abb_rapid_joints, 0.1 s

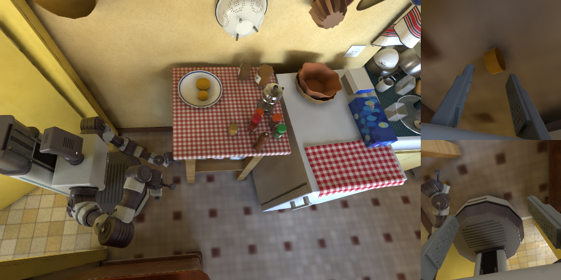R joints 135 27 -103 112 -84 40 173, 424 -138 643, 0 0 -100, 0 -100 0, 104. L joints 12 3 -26 69 40 -90 -53, 412 201 59, -13 20 -97, -62 -78 -8, 46. Torso joints 199. Camera 583 -387 1856, 9 39 -92, 99 -7 7
T_ROB_R: MoveAbsJ [135.4,27.4,-102.6,112.3,-83.6,40.3,172.7], vmax, fine, tool0;
T_ROB_R: g_MoveTo 104.0;
T_ROB_L: MoveAbsJ [12.2,3.0,-26.1,68.9,39.8,-90.5,-53.4], vmax, fine, tool0;
T_ROB_L: g_MoveTo 46.5;
Set_torso [199.0];

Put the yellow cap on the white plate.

T_ROB_L: MoveAbsJ [11.2,1.3,-21.0,70.0,42.3,-89.1,-50.5], vmax, fine, tool0;
T_ROB_L: g_MoveTo 43.5;
